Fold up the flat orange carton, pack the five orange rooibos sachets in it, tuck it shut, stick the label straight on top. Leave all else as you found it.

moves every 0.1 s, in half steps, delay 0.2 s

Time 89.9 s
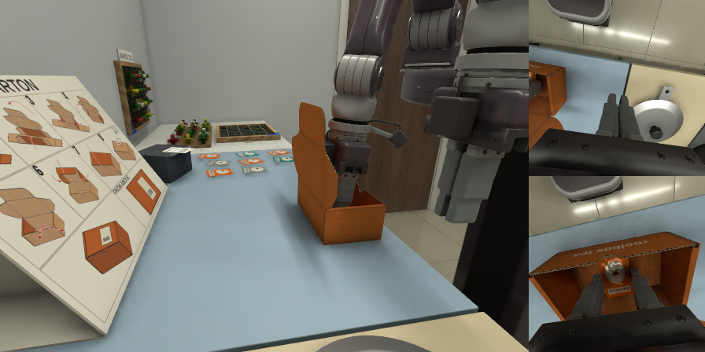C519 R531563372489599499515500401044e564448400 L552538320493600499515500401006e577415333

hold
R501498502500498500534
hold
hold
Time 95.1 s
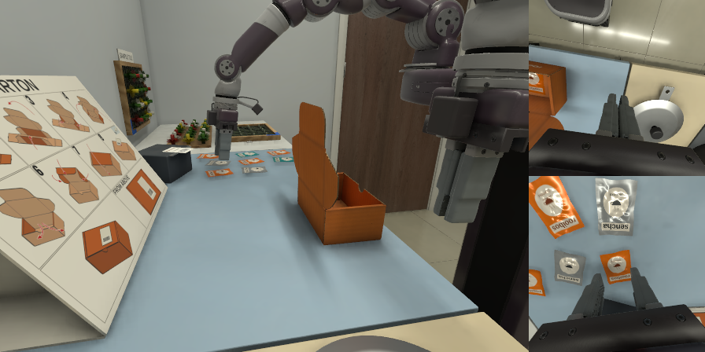C519 R474552443486599495535500406043e536450448 L552538320493600499515500401006e577415333

R619488496501506497500
R619490476501506497500
R612490451501506497500
R600490430499508496500
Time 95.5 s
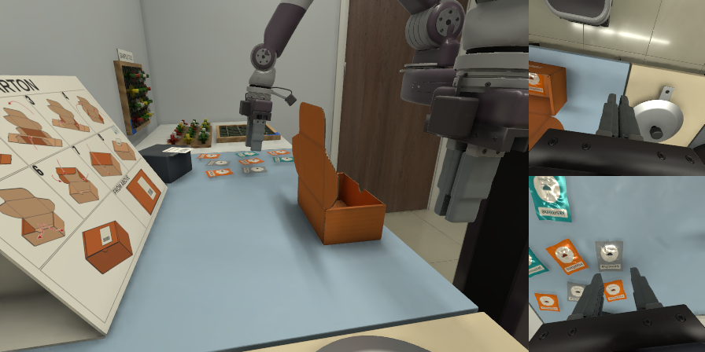C519 R498548441486599496531500405043e547434447 L552538320493600499515500401006e577415333

R594490418499508496500
R589490414501508497500
R585488412501508497500
R585488409499508498500
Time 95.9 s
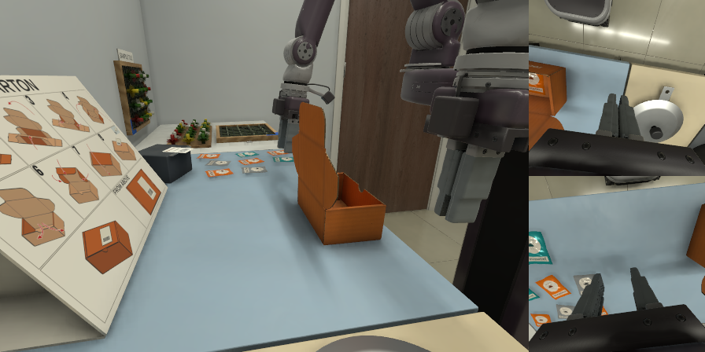C519 R518546424486599497525501403043e557427435 L552538320493600499515500401006e577415333

R576490403499506498500
R564490395499506498500
R540490389498506497500
R516490382498506497500
